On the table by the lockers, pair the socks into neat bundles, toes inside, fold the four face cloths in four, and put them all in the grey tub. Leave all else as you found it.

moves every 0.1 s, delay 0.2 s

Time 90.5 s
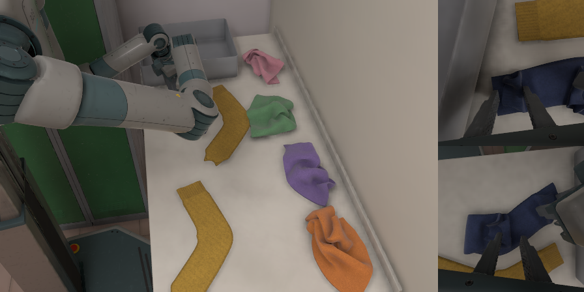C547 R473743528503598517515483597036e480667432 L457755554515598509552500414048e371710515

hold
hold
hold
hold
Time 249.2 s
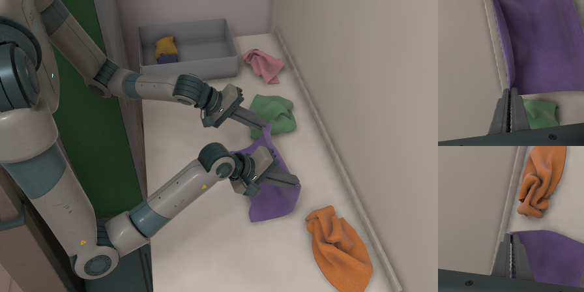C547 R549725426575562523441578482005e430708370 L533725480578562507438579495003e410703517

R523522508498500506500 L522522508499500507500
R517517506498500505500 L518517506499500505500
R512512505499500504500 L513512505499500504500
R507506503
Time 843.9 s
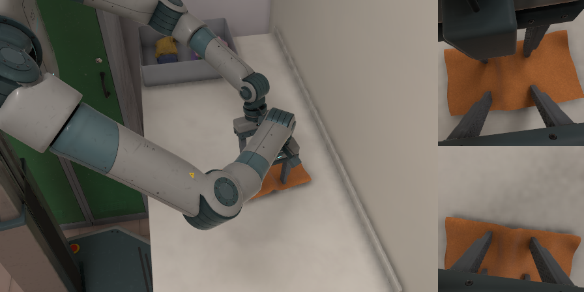C547 R534755447499600503406500467076e491670373 L528754466509596475406500467078e459659532

R499502500
hold
R499502500500500500490 L499502499500500500490
hold
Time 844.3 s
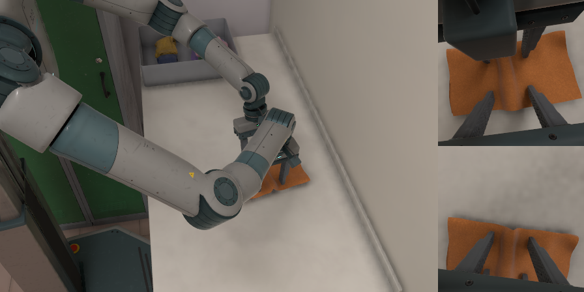C547 R534755447499600503406500467068e491670374 L528754466509596475406500467068e459659532

R499502500500500500497 L499502500500500500497
hold
R499502500500500500490 L499501500499500500490
hold
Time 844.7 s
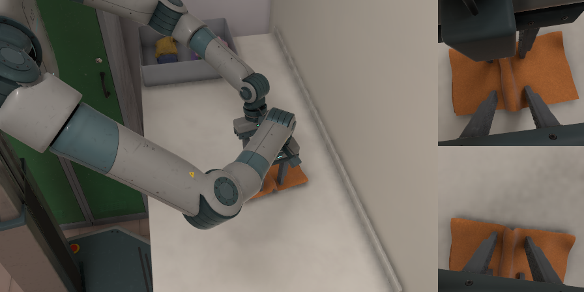C547 R534755447499600503406500467055e491670374 L528754466509596475406500467055e459659532

R498502500500500500490 L498502500500500500490
hold
hold
hold
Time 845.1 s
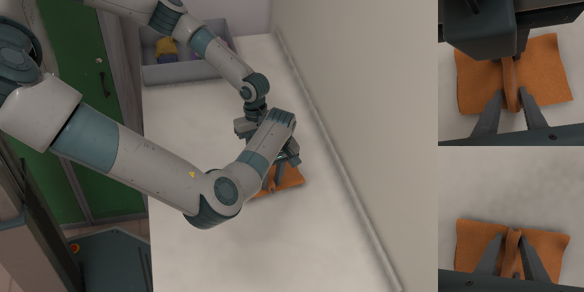C547 R534755447499600503406500467036e491670374 L528754466509596474406500466035e458659532

R498503499500500500493 L498502500500500500493
hold
R499502499500500500497 L498502500500500500497
hold
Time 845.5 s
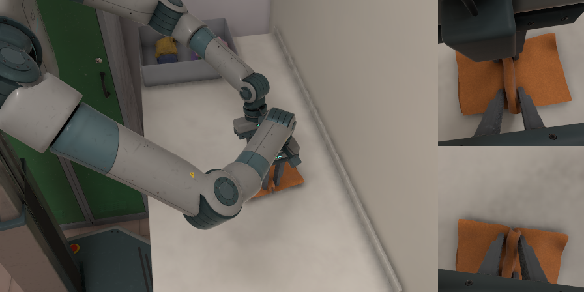C547 R534755447499600504406500467029e491670374 L528754466510596475406500466029e459659532

R499502499500500500493 L498502500500500500494
hold
L499503500
hold
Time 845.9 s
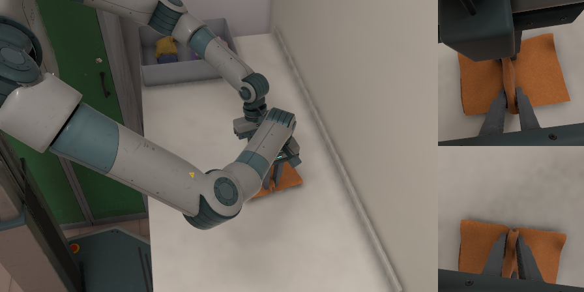C547 R534755447499600504406500467021e491670374 L528754466510596474406501466021e458659532

R498503499499499500492 L498502500500500500492
hold
R498502499
R498502499500500500500
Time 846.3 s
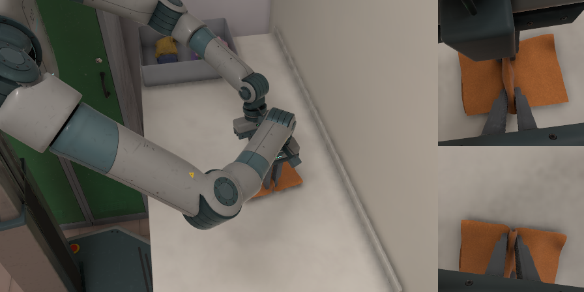C547 R534755447499600504406500467016e491670374 L528754466510596474406501466016e458659532

R498503499500500500492 L498503500500500501492
R498503499500500500492 L498503500500500501492
R498503499499500500494 L498503500500500501494
R498503499499500500494 L498503500500500500494
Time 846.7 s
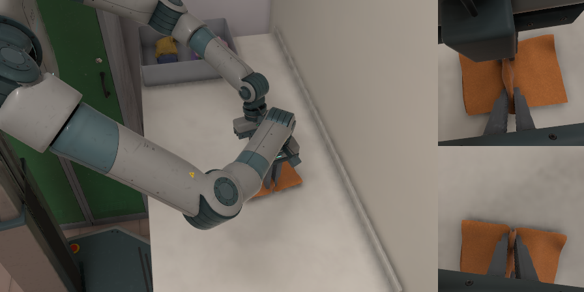C547 R534755447499600504406501467013e491670374 L528754466510596474406501467012e458659532

R498503499499500500494 L498503500500500500494
L498503500500500500494
L498502501500500500495
hold
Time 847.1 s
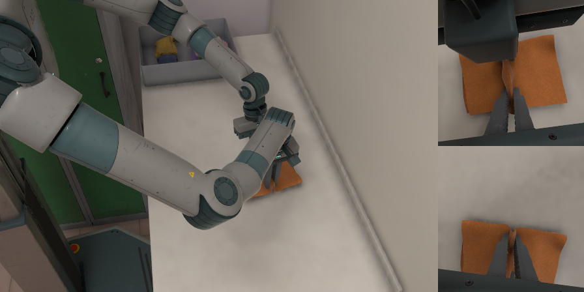C547 R534755447500600503406501467012e491670374 L528754466510596474406501467010e458659532

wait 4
R498494498500499501500 L498495501
R499484498500499502500 L499486501500500501500
R500470498 L500472501
R501458500 L501459502
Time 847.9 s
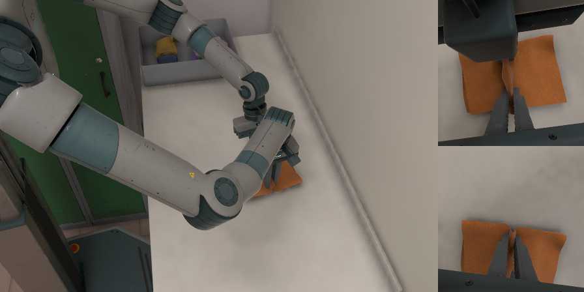C547 R534754447500600504406501467011e491670373 L528753466510596474406501467010e458659533

R503448502501500497500 L503449504502500496500
R505444503502501492500 L506444506504501491500
R508444506505502486500 L509445508506501486500e503471525
R511449507507502481500 L512449509507502482500e501473524
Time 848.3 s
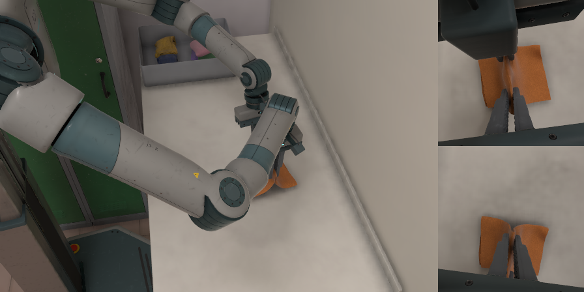C547 R536738448502600505406503467010e494665369 L529738467513596476406504467010e460651539

R512458508508502479500 L513458510508502479500
R513466508507502479500 L513466509508502479500
R513474508507501479500 L513474509508502479500
R513479507507501478500 L513478508507501479500
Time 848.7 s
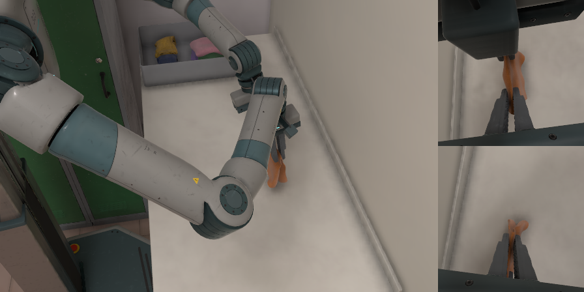C547 R539725450521597511408523470010e495662364 L533725469530594481408524470010e460645546

R512484507507501479500 L512484508507501479500
R510487506507501481500 L510488507506501481500
R508491504506501484500 L508492505505501484500
R506495503505500488500 L506495504504500487500
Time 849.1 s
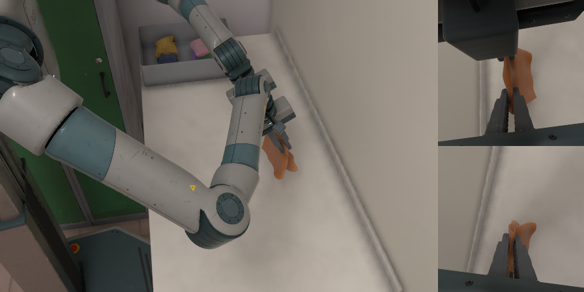C547 R544718452542589517415546473010e493663359 L538718471550585487415546474010e458644550

R504498502503500492500 L503498502
hold
L500499501501500498500
hold
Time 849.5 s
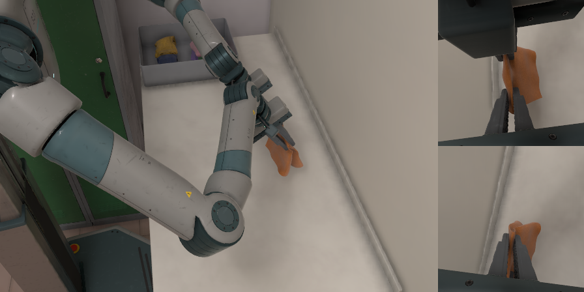C547 R546716453553582521422557476010e491666356 L540716472561578490422558476010e456647551

hold
hold
hold
hold
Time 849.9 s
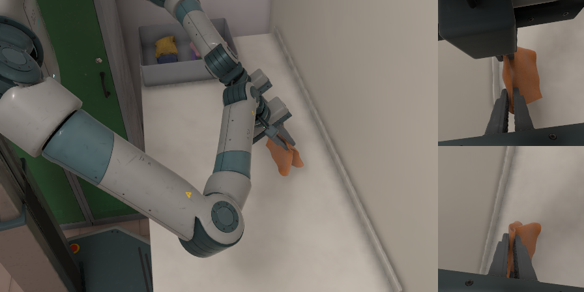C547 R546717453554582521422558476010e490666356 L540716472561578490422558476010e456647551

hold
hold
hold
hold
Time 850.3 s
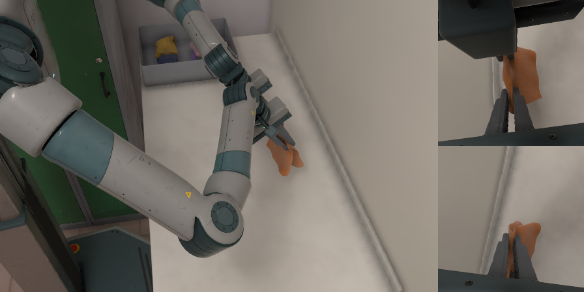C547 R546717453554582521422558476010e490666356 L540716472561578490422558476010e456647551

hold
hold
hold
hold
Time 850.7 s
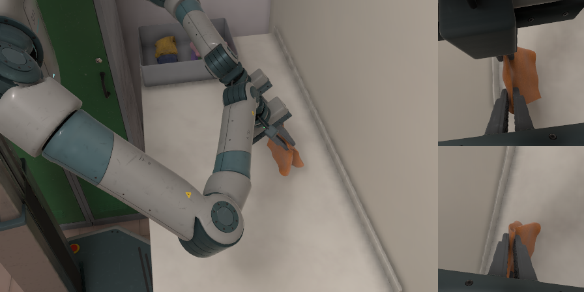C547 R546717453554582521422558476010e490666356 L540716472561578490422558476010e456647551

hold
hold
R503502502501500495500 L503502502502500495500
R507507503503500491500 L507507504503500491500
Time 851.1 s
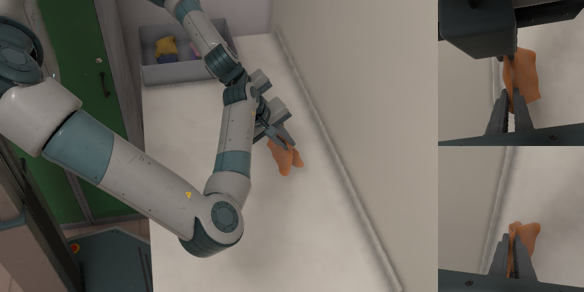C547 R546717453554582521422558476010e490666356 L540716472561578490422558476010e456647551

R509515504505500485500 L509515505505500486500
R506521503506500482500 L506521504506500482500e486532492
R495528499506500481500 L495529500506500481500e480540491
R482533495506500482500 L482533496506500482500e475546489
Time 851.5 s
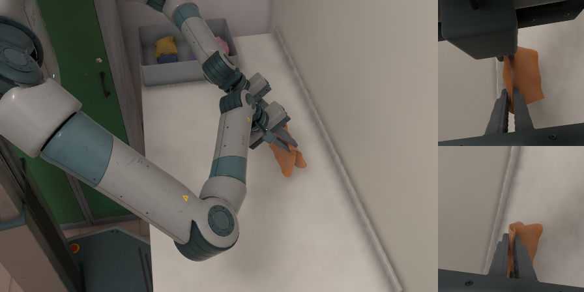C547 R549720454562575523428566478010e488669356 L543720473569572493428566478010e455650550

R470533490505500485500 L469534491505500485500e472546489
R461531487504500489500 L461532488504500489500e472542489
R456528485502500492500 L456528486502499492500e474536491
R454526484501500495500 L454526485501500495500
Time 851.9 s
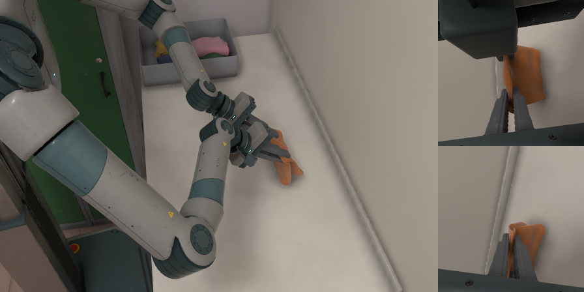C547 R543731453574562527441579482010e478679352 L537730472581559496441579483010e448663547

R454524484501500497500 L454525485
R454524484e472513485 L454525485
R454524484e474511487 L454525486
R455524485500500500500 L455524486500499500500
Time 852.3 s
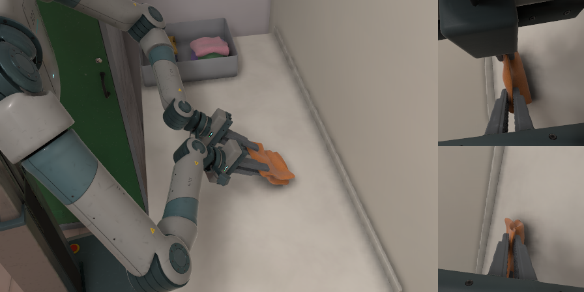C547 R528740448577557528445582483010e466686347 L522740467583555496445582483010e439674545

R457522486499500501500 L457522487500499501500
R462518487499500502500 L462519488e484516492
R469514489 L469514491500500501500
R477510492 L477510493
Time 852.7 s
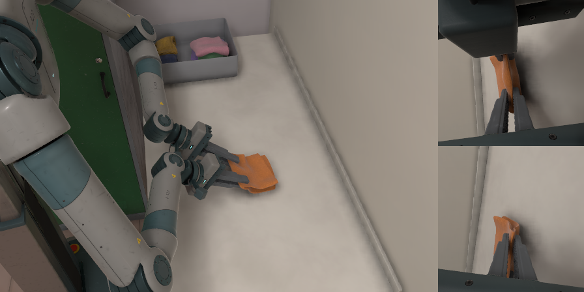C547 R514748444576558528444581483010e457689343 L508748463583556497444581483010e431682543

R485506495 L485505496500500501500
hold
hold
R499499499
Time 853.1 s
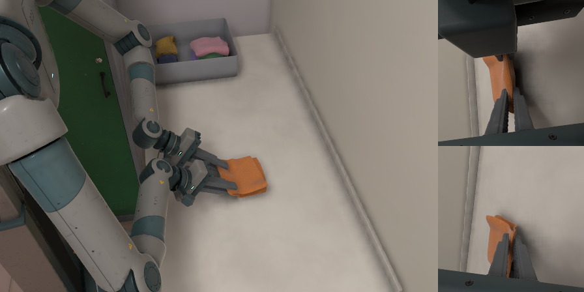C547 R506751441576559528443581483010e452691341 L501751460582557497444581483010e428686541

hold
hold
R500497500499500500514 L500497501500500500514
R500495500 L500496501
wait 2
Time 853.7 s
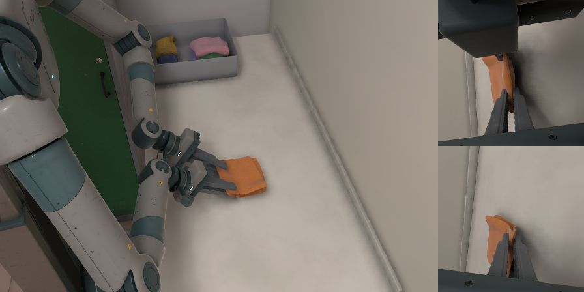C547 R506751441576559527443581482022e452691340 L500751460582557497443581483019e428686541

L499498500
hold
hold
hold
hold
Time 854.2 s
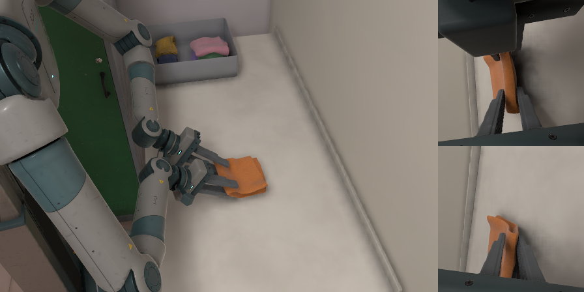C547 R506750441576559527443580482024e452691340 L501750461582557497443581483024e428685541

R479497492500500502500 L480497491499500502500
R463494483499500504504 L463494483499500504505e492509495
R464488476499501507500 L461489481499498505500e494509491
R480482472500501509506 L473484486499495505511
R501474464502501511500e516467462 L486480492501489506500
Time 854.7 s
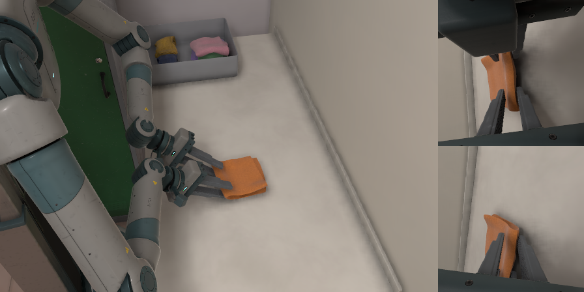C547 R500749438574562527441579481028e450691338 L494749458580559496441579482024e426687541

R513468457504501513506e522453451 L495477496502485506517
R518467454504501513500e523446449 L498477496502483506500
R517469456503501512500 L498480497501483505505
R515474463501500510500 L498484497498484503500
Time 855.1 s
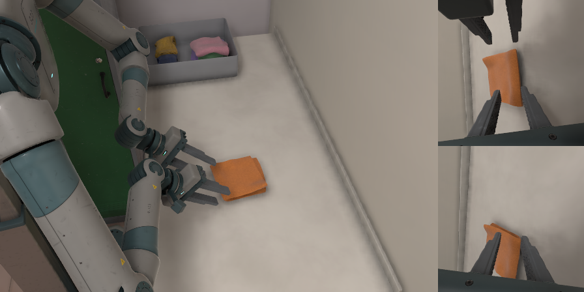C547 R499741426566570528431571484041e452682326 L489743455576564506439575476041e427689535

R514478470499500508503 L499488498495486501505
R513483476498499506500 L501491499492486499500
R515485478497499505500 L503493500490486498505
R516488480497499505500 L504495498489485497500
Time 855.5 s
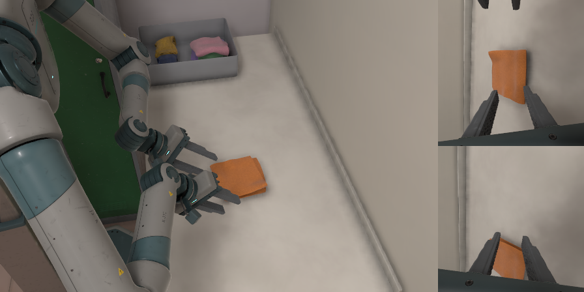C547 R504733413558577529424563486044e457666312 L489738454572568517441572463051e428692526

R516488482497500505503 L504495498488485497505
R515490484497500505500 L505495498487484497500e493507488
R515490485497499504500 L505496499486484496505e493506490
R515490487498499503500 L505496499485484496500
